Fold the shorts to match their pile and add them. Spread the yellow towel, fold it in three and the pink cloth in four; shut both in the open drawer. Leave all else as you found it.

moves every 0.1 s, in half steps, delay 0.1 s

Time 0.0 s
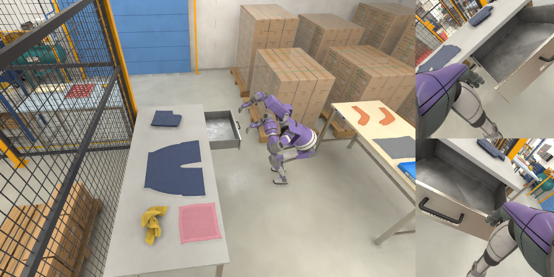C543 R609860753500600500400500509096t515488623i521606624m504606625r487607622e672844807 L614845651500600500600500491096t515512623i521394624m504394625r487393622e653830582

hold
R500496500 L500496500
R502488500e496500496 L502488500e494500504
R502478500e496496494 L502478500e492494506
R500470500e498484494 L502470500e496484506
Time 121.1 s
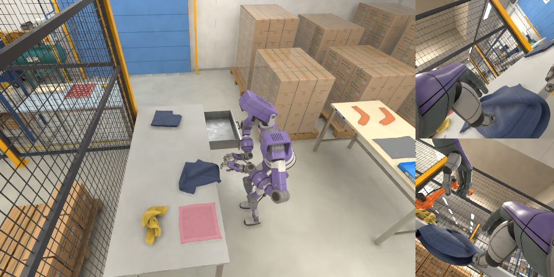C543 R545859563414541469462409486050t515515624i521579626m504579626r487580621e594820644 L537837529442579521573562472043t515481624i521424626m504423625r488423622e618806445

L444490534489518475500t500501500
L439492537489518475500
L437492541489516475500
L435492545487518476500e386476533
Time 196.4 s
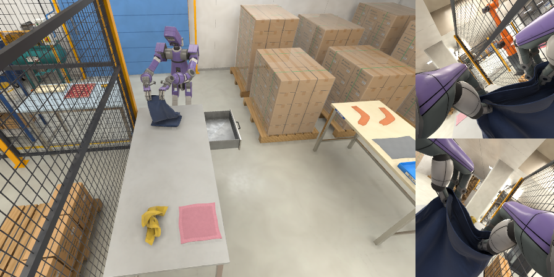C543 R365781693513583445519444419000t515539625i522553626m504551625r487547622e340773809 L393776688484583446524556579000t515464625i522450626m504450625r487453622e456765789

R471494498 L474510503
R471494498 L476510505
R473494499 L476508505
R477496499 L480508502
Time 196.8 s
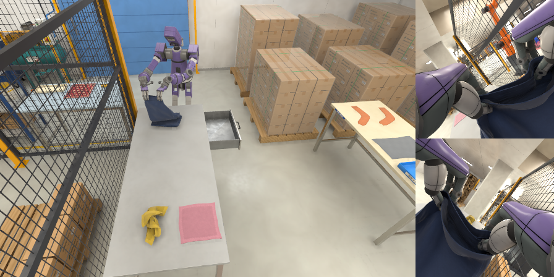C543 R359780693513583445519444419000t515539625i522552626m504551625r487547622e338771810 L387778689484583446524556579000t515464625i522450626m504450625r487453622e451764790

R484498499 L486504501
R490498500 L490502502
R496498499 L496502501
R498498500
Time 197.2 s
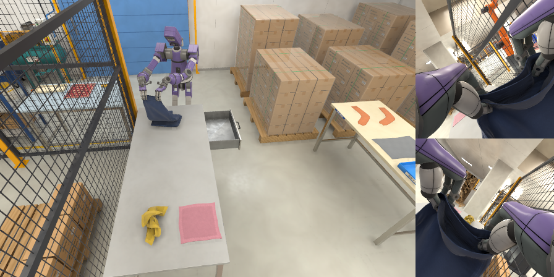C543 R355780693513583445519444419000t515539625i522552626m504551625r487547622e337770810 L384779689484583446524556579000t515464625i522450626m504450625r487453622e448764790

hold
hold
hold
hold
R500500500
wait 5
R502502502 L503502504
R507506503 L505506505
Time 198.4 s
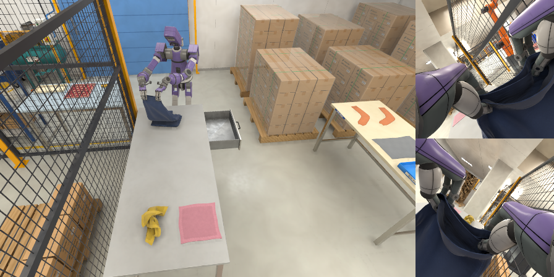C543 R355780693513583445519444419000t515539625i522552626m504551625r487547622e337770810 L384779689484583446524556579000t515464625i522450626m504450625r487453622e447764790

R511510506 L511512506e518508498
R514512507 L514516507
R516516507502500500500 L517520511502500500500
R518520509 L519522512
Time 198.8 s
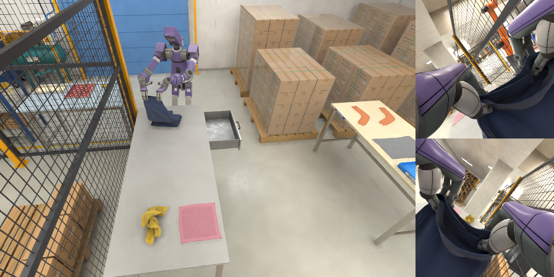C543 R357782694513583445519444419000t515539625i522552626m504551625r487547622e337772811 L386782690484583446524556579000t515464625i522450626m504450625r487453622e451766790

R520520510500498500500 L521522512
R520518510 L521522512
R518516509 L517520511
R516514507 L514518509
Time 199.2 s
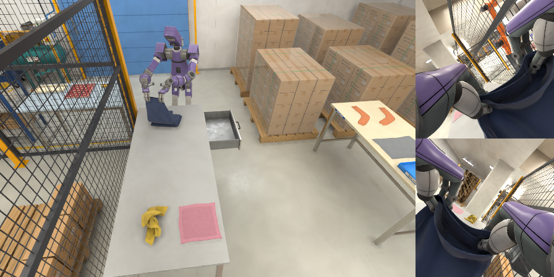C543 R362786696513583446519444419000t515539625i522552626m504551625r487547622e337776812 L390787693484583447524555580000t515464625i522450626m504450625r487453622e456771791

R511512504 L511512506
R509510502 L509508504
L505504503
hold
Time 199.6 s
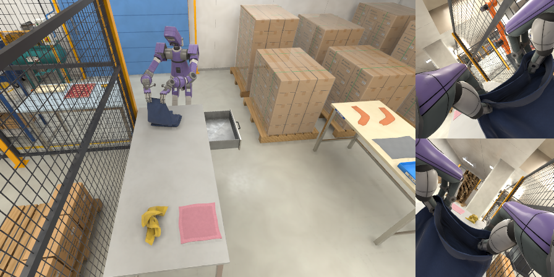C543 R364789696513583446519444419000t515539625i522552626m504551625r487547622e338778813 L393790695484583447524555580000t515464625i522450626m504450626r487453622e459774792

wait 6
R500500502
hold
hold
hold
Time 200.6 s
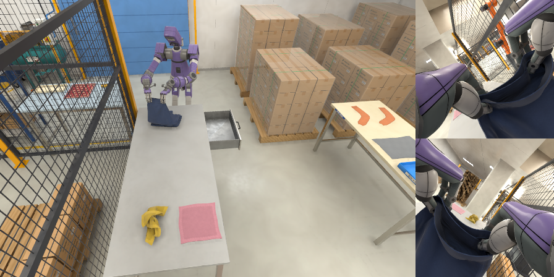C543 R365789697513583446519444419000t515539625i522552626m504551625r487547622e338778813 L393790695484583447524555580000t515464625i522450626m504450626r487453622e460775792

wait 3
L500500500
R497504496 L497504496
R494512493 L494512493
R492520489500502500500 L492520489
R489528486 L489528488
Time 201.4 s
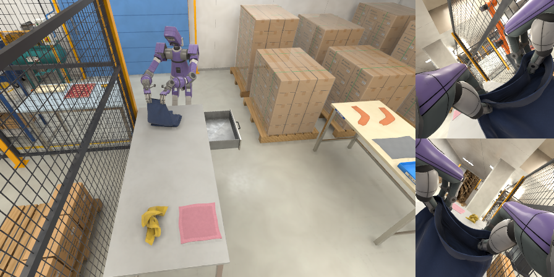C543 R364791696513583446519444419000t515539625i522552626m504551625r487547622e339778813 L392792694484583447524555580000t515464625i522450626m504450626r487453622e458775793

R492536489 L490534490498498500500
R493540495 L493540495
R497544505498500500500 L497542507498500500500
R498544513496500499500 L499540516496500501500
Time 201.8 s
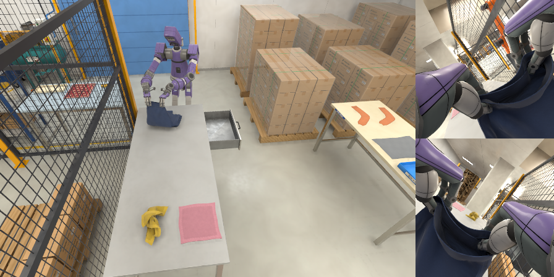C543 R362799694513583446519444419000t515539625i522552626m504551625r487547622e341778812 L390800692484583446523556579000t515464625i522450626m504450626r487453622e454776794

R500544522 L503540524496500503500
R500536529496500499500 L502536528496500503500
R498534531496500499500 L501534533494500501500e520536520
R499536533496500499500 L499532537494500501500
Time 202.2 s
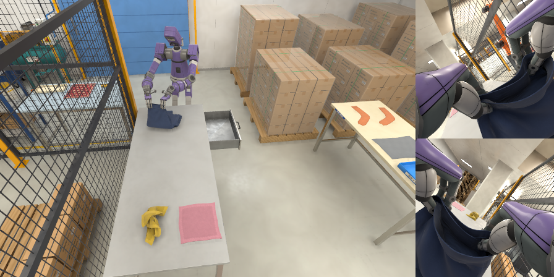C543 R362807699513581443518441421000t515539625i522552626m504551625r487547622e339785817 L390808697483581444523559578000t515464625i522450626m504450626r487453622e456783798

R501532535494500499500 L501530536496500501500
R499530537494500499500 L501530536496500501500
R500530539495500497500 L500530539494500501500
R502530538495500497500 L500530539494500501500
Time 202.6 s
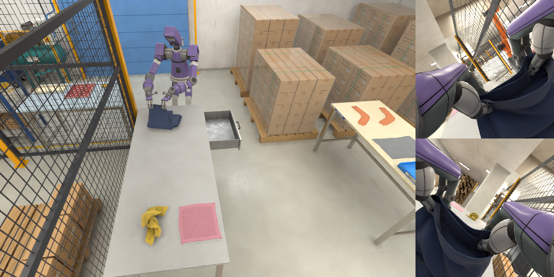C543 R362814706514579440518438423000t515539625i522552626m504551625r487547622e337793825 L390815705482579441522562575000t515464625i522450626m504450626r487453622e459791803

R500532539494500499500 L502530538494500501500
R499530537494500499500 L501528536494500501500
R501530535496500499500 L499528537496500503500
R501532536496500499500 L500530539496500503500
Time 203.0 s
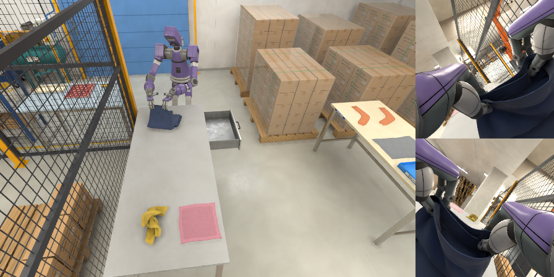C543 R362821715515576437517435426000t515539625i522552626m504551625r487547622e336800834 L390821714481576437522565573000t515464625i522450626m504450626r487453622e462799810

R501532535494500499500 L501532536494500501500
R501534535494498499500 L501534535494500501500e506524529
R499534535496498499500 L499532535494500501500
R499532535496500499500 L501530535496500501500
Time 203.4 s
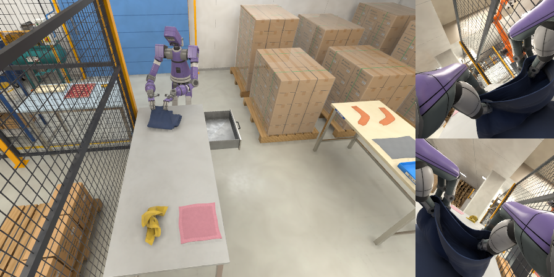C543 R362828722516573434517432429000t515539625i522553626m504551625r487547622e335804842 L391828721480573434521568570000t515464625i522450626m504450626r487453622e463805817

R501534536496500499500 L501534536496500501500
R503532534495500497500 L501532535494500501500
R501532535495500497500 L501530535495500503500
R499532537494500499500 L501532536496500503500
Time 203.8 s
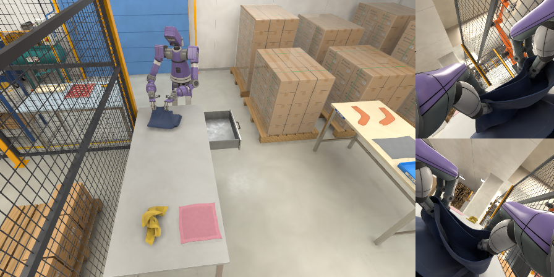C543 R363835730517571431516429431000t515539625i522553626m504551625r487547622e334807850 L391835729480570432520571567000t515464625i522450626m504450626r487453622e464810824

R501530536494500499500 L501530536496500501500
R501532536496500499500 L500532539494500501500
R501532536496500499500 L501530536494500501500
R501532536496500499500 L501530535494500501500
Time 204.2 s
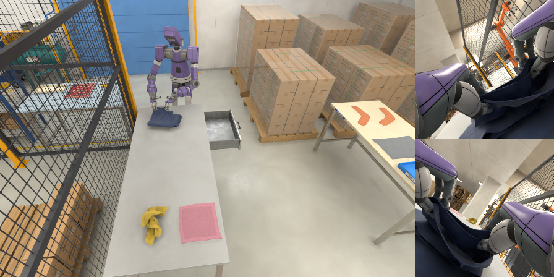C543 R363842738517568428515426434000t515539625i522553626m504551625r487547622e334810857 L391842737479567429519574565000t515464625i522449626m504450626r487453622e465813831

R501528533496500499500 L502528532
R501522526496500499500 L502524528496500503500
R500518522 L500518522
R499514516498500500500 L499512516498500500500t504466484
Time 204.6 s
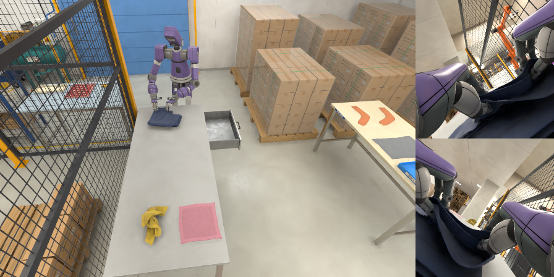C543 R363847744518565426514424436000t515539625i522553626m504551625r487547622e334811862 L391847743478565427518576562000t515464625i522449626m504450626r487453622e465815836

L500506508
hold
hold
hold
R503502504496500499500 L503502504498500500500
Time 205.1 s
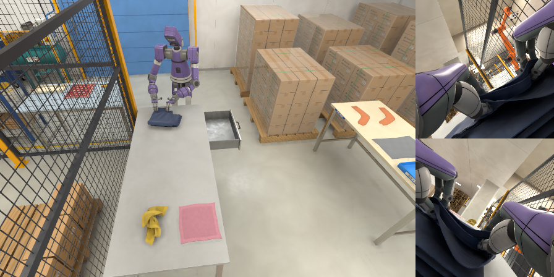C543 R363848746517565426515424437000t515539625i522553626m504551625r487547622e334811864 L391848745478564427518577562000t515464625i522449626m504450626r487453622e465816837

R506502507493500497500 L506504507494500501500
R506504509493500497500 L506506509492500502500
R506504507494500499500 L506504509493500504500
R506504507492500500500 L506504509495500503500
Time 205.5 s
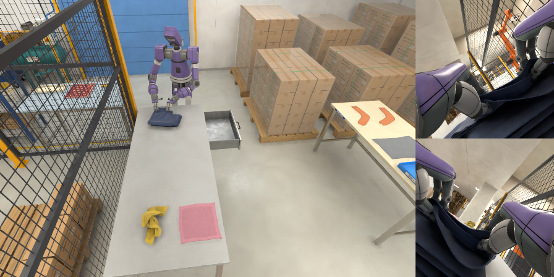C543 R364849747518562423513421440000t515540625i522553626m504551625r487547622e334811864 L392849746478561424518579559000t515464625i522449626m504450626r487453622e466816837

R504504509492500500500t505534483i497478490m501490495 L506504511494502501500
R502502512496500499500t503526488i497485493m500494496r500504500 L505500513t503474489i497515493m500505496r500497500
R503498514498500498500t502512496i499493497m500498499r500505500 L503498516498500500500t501486496i498505497m500500498r500494500
R501494516t501496499i501505499m500507500r500511500 L503494516t500501500i498493500m500491500r500487500
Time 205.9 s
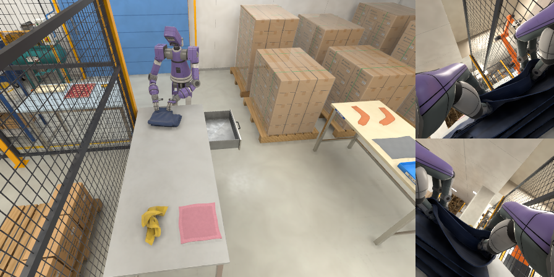C543 R365849749518558421513418444000t514540625i520553626m504551625r487547622e335812865 L393849748476558422517581555000t515464625i524450626m504449626r487453622e468816838

R501494516t501500500i502500499m500502500r500505500 L501494516t499497500i496495500m500497500r500494500
R502496518t500494500i501505499m500507500r500508500 L502496518t500504500i497493499m500493500r500493500
R500496518t500497500i500503499m500503500r500503500 L502498520t500502500i498496499m500497500r500498500
R500498518t501491499i500508499m500508500r500508500 L502498520t501508499i498491498m500492499r500493500
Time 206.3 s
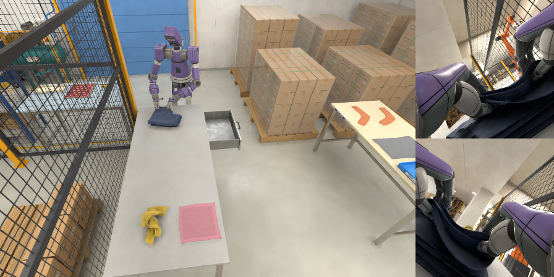C543 R365848752519557420513418444004t515537625i521556625m504556625r487556622e335812869 L394849751476558422517582555006t515463625i521443626m504442626r487443622e469817841

R502498518t500498499i500502500m500502500r500502500 L500498520t501504500i500498500m500499500r500498500
R502502518t500494500i500506501m500506500r500506500 L500500518t500507500i501495501m500495500r500493500
R500500518t500497500m500503500 L500500518t500503500
R500500518t500492500i500508500m500509500r500509500 L500500520t500508500i501492500m500491500r500491500
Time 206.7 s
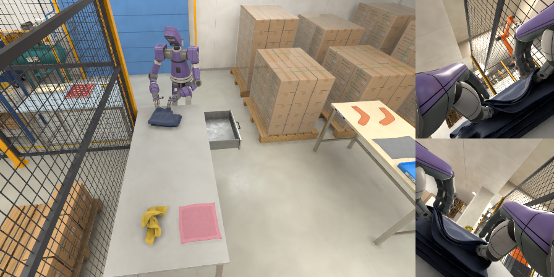C543 R365848756519557420513418444016t515531624i521562625m504562625r487562622e334812873 L394848756476558422517582555019t515470624i520436625m504437625r487437622e471817844

R502500520t500498500i500502500m500502500r500503500 L500498520t500501500i500498500m500498500r500498500
R502498520t500494500i500506500m500506500r500506500 L502498518t500505500i500495500m500495500r500495500
R500500518t500498500i500502500m500502500r500502500 L504500518t500502500i500498500m500499500r500498500e509500504
R500500518t500495500i500506500m500506500r500505500 L504500518t500505500i500495500m500495500r500495500
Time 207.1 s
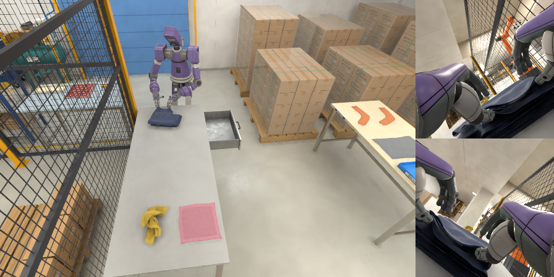C543 R365848761518557420513418444028t515525624i521568625m504568625r487569622e334812878 L394848760476558422517582555029t515475624i521431625m504431625r487431622e472818846

R500500518t500498500i500502500m500502500r500502500 L502500518t500502500i500499500m500499500r500499500
R498498519t500496500i500504500m500504500r500504500 L504498518t500504500i500497500m500496500r500497500
R496496519m500502500 L507496515t500502500m500498500
R493494516t500497500i500503500m500503500r500503500 L511496514t500503500i500497500m500497500r500497500
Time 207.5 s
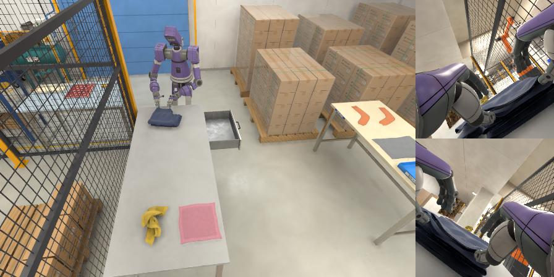C543 R365848765519557420513418444037t515521624i521573625m504573625r487574622e334812881 L395848764476558422517582555037t515479624i521427625m504427625r487427622e474818848

R493492514t500497500 L513492512
R492490510502498500500 L514490509502500500500t500502500i500498500m500498500r500498500
R489490508t500498500i500502500m500502500r500502500 L514490509t500502500i500498500m500498500r500498500
R487490509502500502500 L514490507502500500500
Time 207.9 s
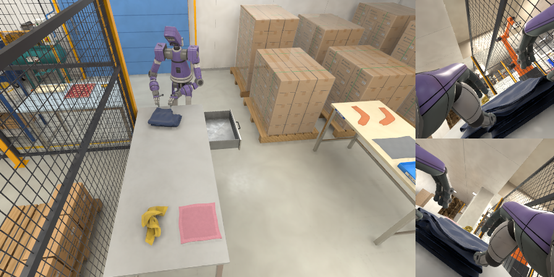C543 R364846768519558421513418444043t515518624i521576625m504576625r487576622e331810885 L397846767476558422517581556043t515482624i521424625m504424625r487424622e478818851

R487490509t500498500 L514490507502500500500t500502500i500498500m500499500r500498500
R489488506502500500500 L514490507502500500500i500499500m500499500
R487490507504500499500i500501500m500501500r500501500 L513490505502500500500t500502500i500498500m500498500
R487490507 L515488505502500500500i500499500
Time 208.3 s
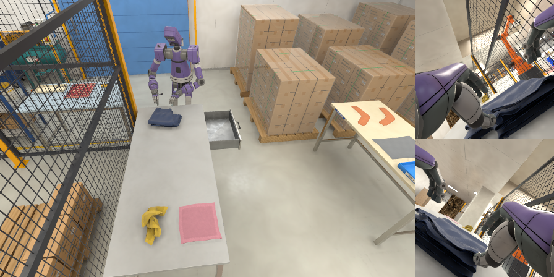C543 R361844770519559422514419442047t515516624i521577625m504578625r487578622e329808887 L401844768477560423517580557047t515484624i521422625m504422626r487422622e481817853

R489490506502500502500t501499500i500502500m500502500r500502500 L515488505502500500500i500499500r500499500
R489488504 L515488505502500498500
R487490505502500502500t500499500 L513490505502500500500
R493494504 L509494504502500500500
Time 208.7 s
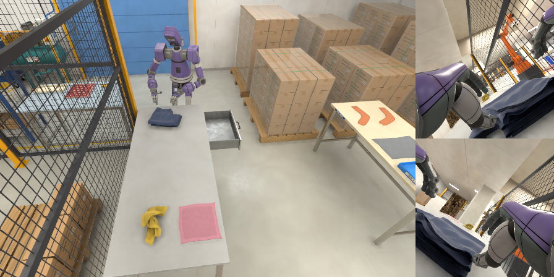C543 R358841771518561423514421441049t515515624i521579625m504579625r487580622e327807889 L404841770477561424518579558049t514485624i521421625m504421626r487421622e485817854

hold
hold
hold
B497501497
B490505490
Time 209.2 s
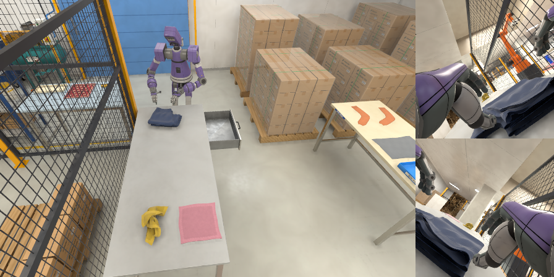C543 R357841771518561423514421440050t515515624i521579625m504580625r487580622e326806890 L405841770477562425518579559049t514485624i521421625m504421626r487421622e487816855

B479511480
B468517470
B458522461
B452526454
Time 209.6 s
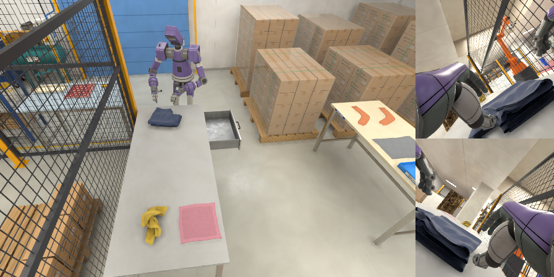C543 R356841782514562423511421439050t515515624i521579625m504580625r487580622e333806902 L404841778473562426521579558049t514485624i521421625m504421626r487421622e491816859

B447529448
B445531445
B445531446
B446530447
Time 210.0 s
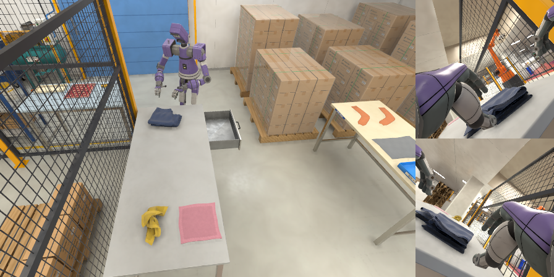C543 R359841813502561421502421439050t515514624i521579625m504580625r487580622e353806935 L406841802462562431530579554049t514485624i521421625m504421626r487421622e503816868

B451527452
B455524456
B464520464
B473514474
